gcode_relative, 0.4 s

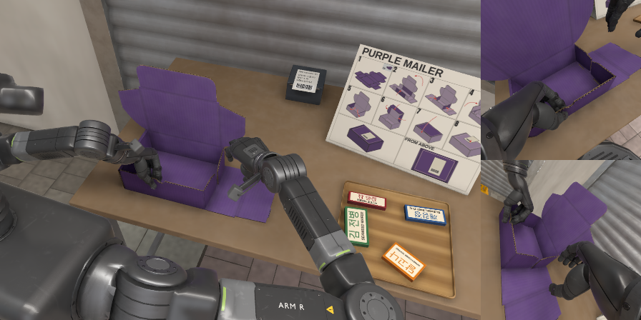R 480 -190 909, 29 23 -93, 54 76 36, 50, tips 15 14 125, 21 80 125, 4 79 126, -12 80 121, -27 82 109. L 407 22 840, -17 -31 -94, -98 7 16, 0, tips 16 -40 124, 22 -52 125, 5 -52 124, -12 -50 121, -28 -50 110. Base. Camera -135 -420 1651, 64 23 -74, 35 -94 1

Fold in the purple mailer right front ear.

T1 G91 G1 X-31.6 Y-30.5 Z-7.7 A6.1 B-2.9 C-12.4 S50.3
T2 G91 G1 X-0.4 Y-0.3 Z0.2
